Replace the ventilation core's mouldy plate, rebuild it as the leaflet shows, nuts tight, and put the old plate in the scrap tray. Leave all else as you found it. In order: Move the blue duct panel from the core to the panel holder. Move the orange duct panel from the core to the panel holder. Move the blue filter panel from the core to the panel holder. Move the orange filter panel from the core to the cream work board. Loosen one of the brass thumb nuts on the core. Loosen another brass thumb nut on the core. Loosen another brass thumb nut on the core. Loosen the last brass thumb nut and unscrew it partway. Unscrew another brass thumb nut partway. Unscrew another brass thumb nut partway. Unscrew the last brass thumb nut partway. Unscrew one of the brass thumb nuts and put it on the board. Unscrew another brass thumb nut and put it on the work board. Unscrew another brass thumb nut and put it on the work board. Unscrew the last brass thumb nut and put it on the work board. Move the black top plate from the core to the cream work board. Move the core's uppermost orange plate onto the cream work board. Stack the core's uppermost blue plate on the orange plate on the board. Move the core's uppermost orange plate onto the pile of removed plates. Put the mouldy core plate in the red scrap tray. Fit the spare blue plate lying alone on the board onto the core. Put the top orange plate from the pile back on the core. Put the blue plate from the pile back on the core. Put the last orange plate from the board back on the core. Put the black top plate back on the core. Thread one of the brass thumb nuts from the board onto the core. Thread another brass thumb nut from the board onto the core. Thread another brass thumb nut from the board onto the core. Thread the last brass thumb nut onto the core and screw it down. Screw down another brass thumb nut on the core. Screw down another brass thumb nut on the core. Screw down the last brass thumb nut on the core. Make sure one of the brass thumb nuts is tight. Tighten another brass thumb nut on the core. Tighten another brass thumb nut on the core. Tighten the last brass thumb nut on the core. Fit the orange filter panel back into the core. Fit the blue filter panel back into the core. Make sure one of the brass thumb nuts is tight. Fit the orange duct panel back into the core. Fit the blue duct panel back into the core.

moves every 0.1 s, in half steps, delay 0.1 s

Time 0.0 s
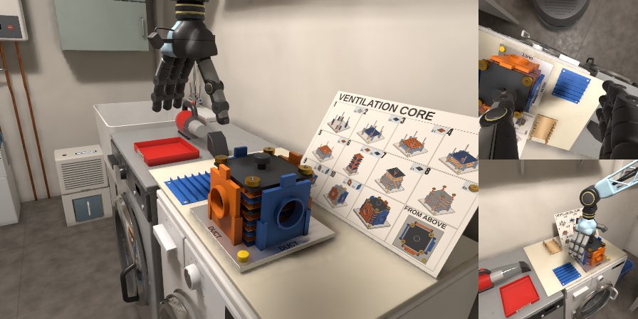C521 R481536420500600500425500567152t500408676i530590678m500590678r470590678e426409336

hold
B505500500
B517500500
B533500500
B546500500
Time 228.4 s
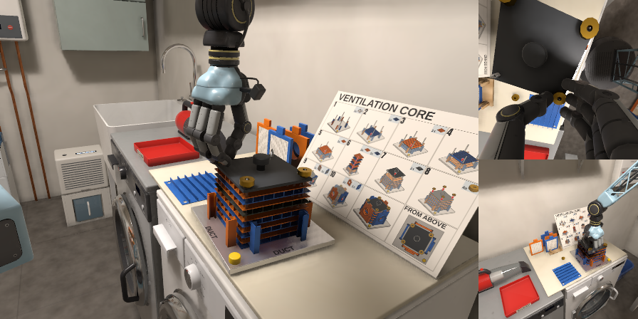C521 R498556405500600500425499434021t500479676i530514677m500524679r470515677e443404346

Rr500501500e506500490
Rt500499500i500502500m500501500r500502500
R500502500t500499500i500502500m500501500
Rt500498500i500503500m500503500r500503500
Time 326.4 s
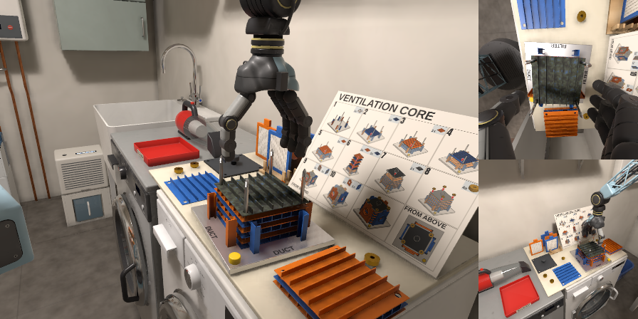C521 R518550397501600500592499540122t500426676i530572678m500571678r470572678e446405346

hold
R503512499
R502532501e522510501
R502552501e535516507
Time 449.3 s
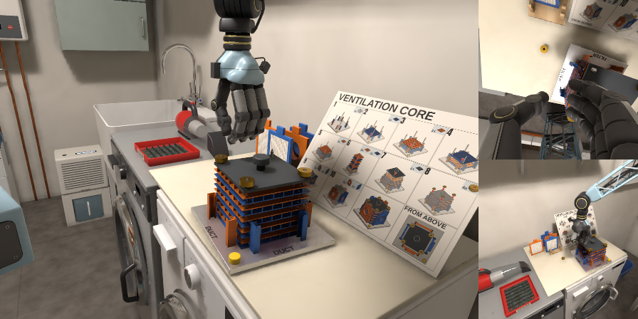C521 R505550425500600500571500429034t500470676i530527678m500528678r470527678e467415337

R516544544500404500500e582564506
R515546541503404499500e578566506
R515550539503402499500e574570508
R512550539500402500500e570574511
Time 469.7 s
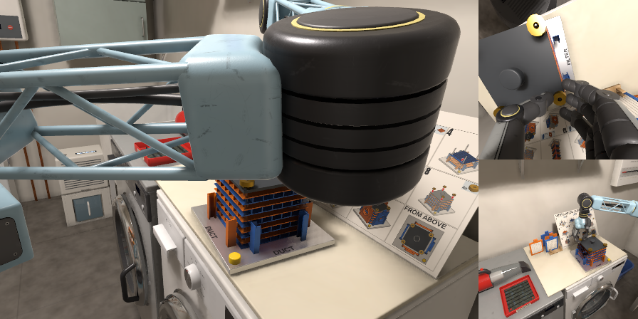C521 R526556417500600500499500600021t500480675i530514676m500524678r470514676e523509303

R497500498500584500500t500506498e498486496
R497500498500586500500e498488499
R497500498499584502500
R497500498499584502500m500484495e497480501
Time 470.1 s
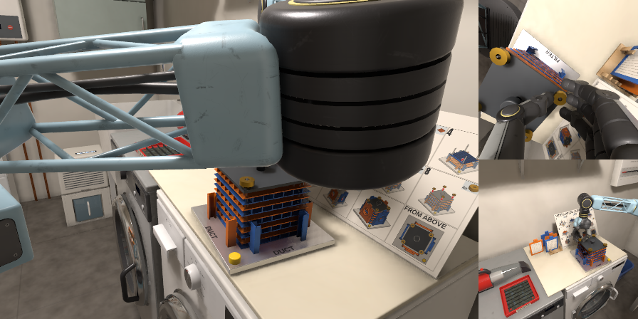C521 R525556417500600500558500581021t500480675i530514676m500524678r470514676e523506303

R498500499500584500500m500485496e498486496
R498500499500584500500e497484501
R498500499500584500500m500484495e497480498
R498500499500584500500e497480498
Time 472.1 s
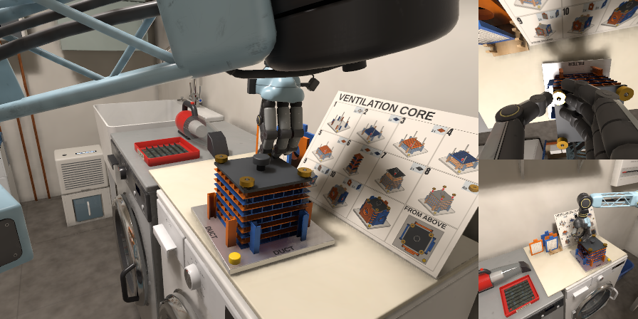C521 R526556418500600500528500404021t500478676i530514676m500522678r470514676e519488302

R498500499500512500500
R498500499500512500500e501502503
R498500499499510502500
R497500501499510502500e487452506
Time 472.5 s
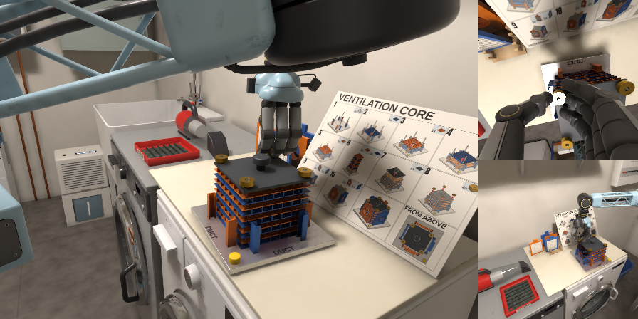C521 R526556418500600500519500402021t500478676i530514676m500522678r470514676e519487302

R496500500498510499500e469402510
R497500498499512497500e460386514
R498500499500512500500e460400516
R498500499502512501500e463414520
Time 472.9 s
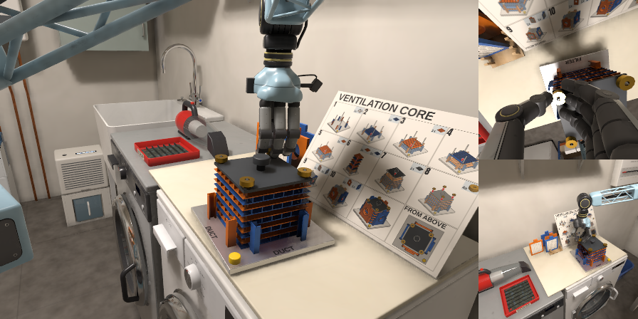C521 R526557418500600499511499401021t500478676i530514676m500522678r470514676e514471304

R497500501502512501500e459420523
R497500501500514500500e450410534
R498500499500516500500e445406542
R498500499500518500500t500509497m500488496e443412546
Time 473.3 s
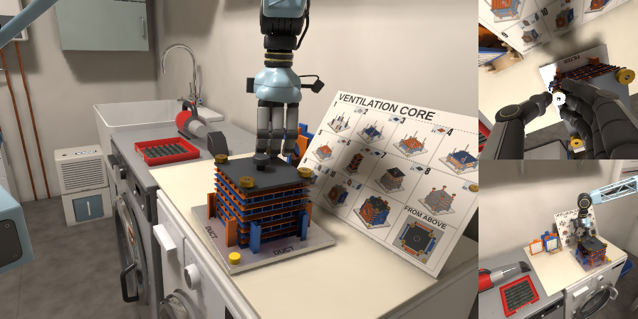C521 R526557418500600499501499400021t500478676i530514676m500522678r470514676e505453310

R498500499500518500500e447424548
R500500500500518500500e447432548
R498500499500518500500e450440547
R500498500500518500500e452448546
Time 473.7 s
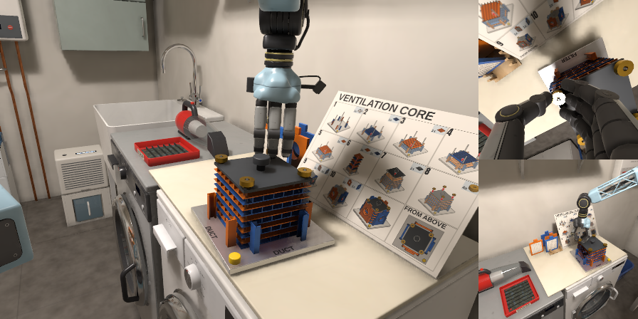C521 R526557418500600499487499401021t500478676i530514676m500522678r470514676e493436320

R500500500500520500500e455454546
R500500500500520500500e457458547
R498500499500518500500e458464545
R500500500500518500500e457466547
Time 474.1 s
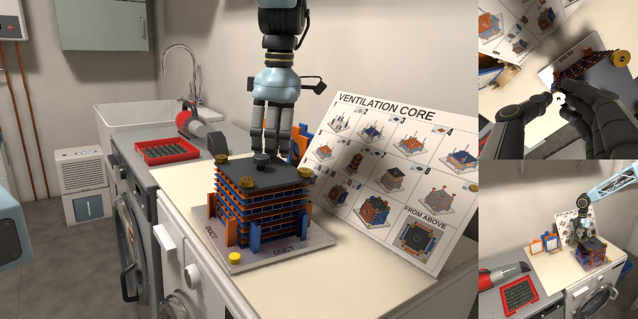C521 R526557417500600500473500404021t500478676i530514676m500522678r470514676e483426330

R500500500500522500500e454466552
R500500500500524500500e452468555
R500500500500524500500e451472557
R500500500498524499500e454476556
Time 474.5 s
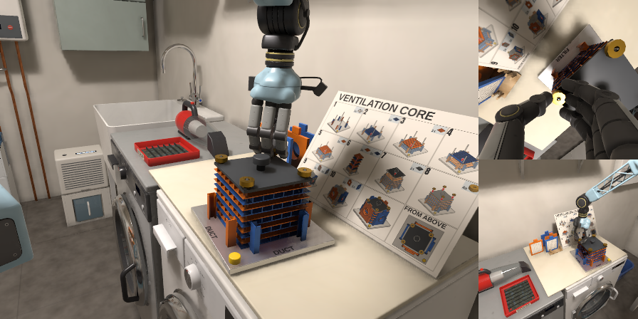C521 R526557417499600500458500409021t500478676i530514676m500522678r470514676e474419340

R500500500498524499500e456480556
R500500500500524500500e457484554
R500500500500524500500e457488554
R500498500499522497500e464490546
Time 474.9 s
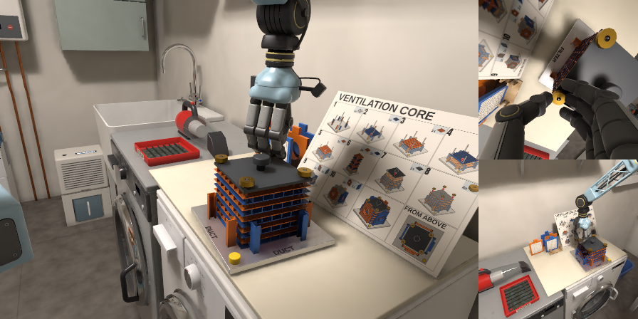C521 R526557417499600500442500419021t500478676i530514676m500522678r470514676e464415352

hold
hold
R501500498500500500500
hold
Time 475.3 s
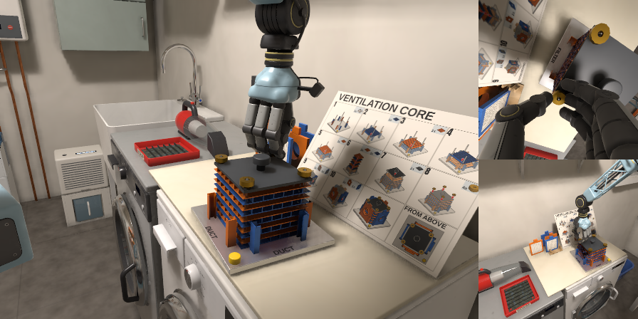C521 R526557417500600500436500423021t500478676i530514676m500522678r470514676e460414358

Rt500506498m500492497e496500507
R500498500t500501500m500498500
R500494500t500499500m500501500e491498508
R500488500i500501500r500501500e486496508
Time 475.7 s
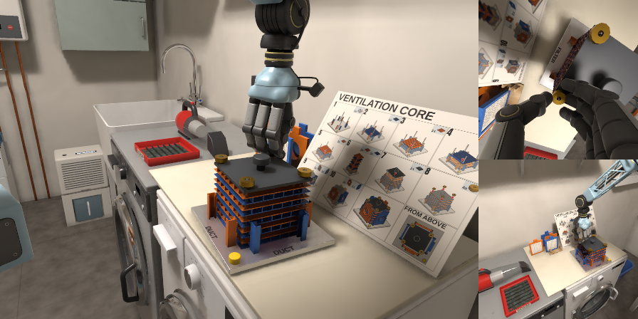C521 R526556417500600500436500423022t500477676i530514676m500523678r470514676e459414358

R500484500500494500500t500499499i500502500m500500499r500502500e483494509
R499484502500474500500t500499500m500501500e483494509
R500490500500450500500t500496500i500507501m500504500r500507501e493496500
R498494499500428500500t500494500i500511501m500506500r500510501
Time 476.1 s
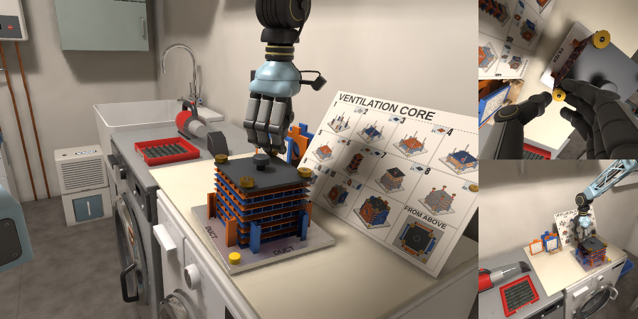C521 R527553417500600500447500415024t500476676i530515676m500524678r470515676e456412360

R498498499500412500500i500510501r500510501
R497500501500406500500i500507501m500502500r500507501
R497500501500404500500m500499500
R498500499500404500500m500499500r500502501e521506471
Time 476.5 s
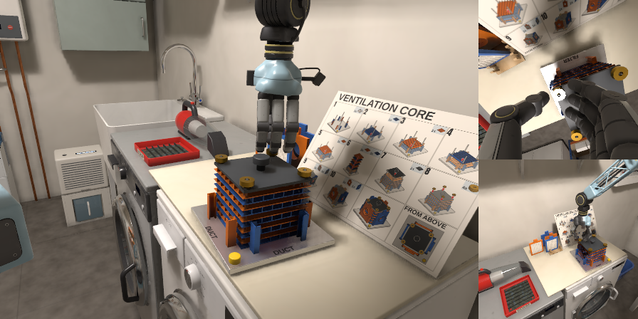C521 R526553417500600500509500400034t500471676i530526677m500529678r470526677e458412357

R499500497500406500500
R499500497500406500500
R497500501500404500500e523506472
R498500499500404500500
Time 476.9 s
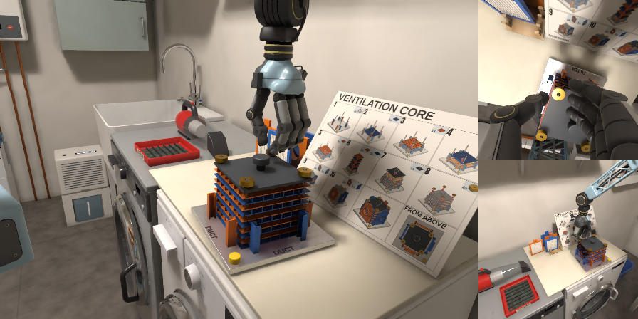C521 R526553417500600500572500430034t500471676i530527678m500528678r470527678e462413351

R500500496499406502500
R499500497499406502500e525512468
R500500500500406500500
R501500498502406501500
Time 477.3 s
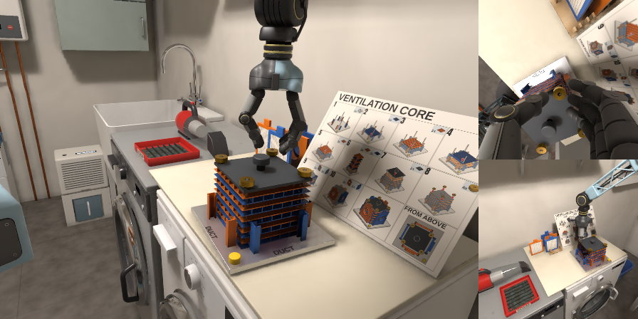C521 R526553417500600499600500494034t500471676i530527678m500528678r470527678e467415345

R499500497502404501500
R501500498500404500500e530516464
R502500497500406500500
R501500498500406500500
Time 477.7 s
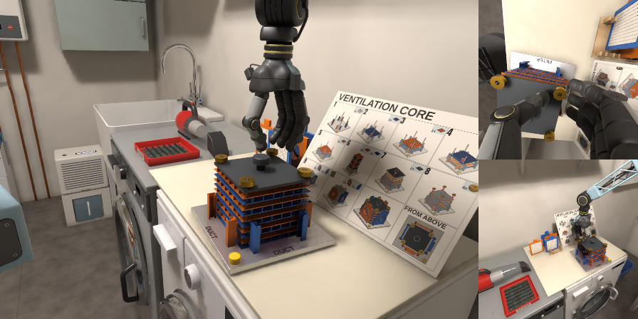C521 R526553416500600500579500561034t500471676i530527678m500528678r470527678e472418338

R501500498500406500500e534524464
R500500500499406502500
R504502498499406502500
R502502501500404500500e534530464
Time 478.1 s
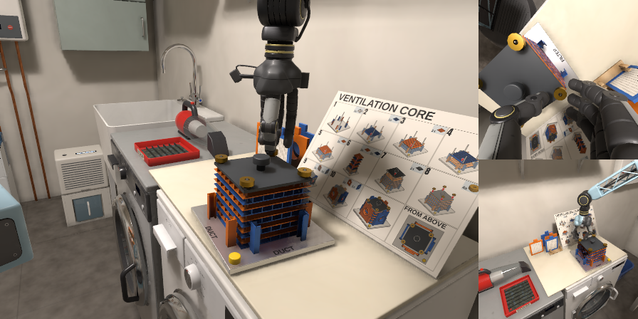C521 R526553416500600500520500598034t500471676i530527678m500528678r470527678e479422330

R502500501500404500500
R503500499500406500500
R502500501500406500500e537538464
R500500500500404500500
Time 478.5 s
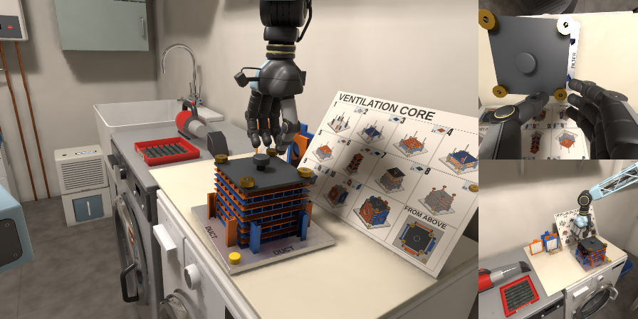C521 R527553416500600500451500587034t500471676i530527678m500528678r470527678e486429323

R503502499500406500500
R502502501500408500500e535542472
R501500503500408500500
R500500500500408500500e534544473
